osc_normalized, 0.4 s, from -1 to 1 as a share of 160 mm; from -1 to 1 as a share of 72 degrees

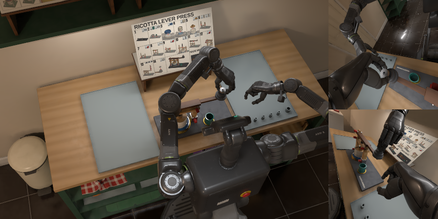R 352 -327 180, 1 37 -93, 76 60 25, 15, tips 15 26 124, 15 69 125, 7 43 74, -10 41 66, -22 39 60. L 418 -197 242, 0 4 -100, 68 73 3, 21, tips 16 -28 124, 24 -65 125, 5 -65 125, -10 -42 56, -22 -42 51. Base. Camera -410 425 1708, 48 -19 -86, -35 -94 1

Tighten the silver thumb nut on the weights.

[0.000, 0.000, 0.000, 0.000, 0.000, 0.000, 0.68, 0.000, 0.000, 0.000, 0.000, 0.000, 0.000, 0.000, 0.000, 0.000, 0.000, 0.000, 0.000, 0.000, 0.000, 0.000, -0.001, 0.003, 0.001, 0.003, -0.004, -0.001, 0.82, -0.003, 0.114, 0.037, 0.009, -0.059, 0.017, -0.002, -0.053, 0.019, 0.000, 0.000, 0.000, 0.000, 0.000, 0.000, 0.000, 0.000, 0.000]
